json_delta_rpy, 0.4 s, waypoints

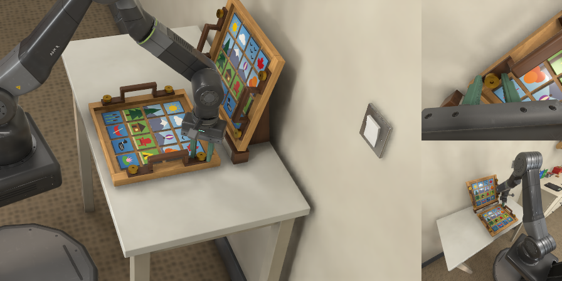R 511 -273 870, 0 0 -100, -69 72 0, 33. Base. Camera -175 -1270 2019, 43 60 -67, 85 -52 8

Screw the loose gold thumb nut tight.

{"arm": {"position": {"x": -0.1, "y": 0.0, "z": -0.1}, "rotation": {"roll": 0.0, "pitch": 0.0, "yaw": 48.1}}, "base": {"forward": 0.9, "left": 0.0, "turn_left": 0.0}}
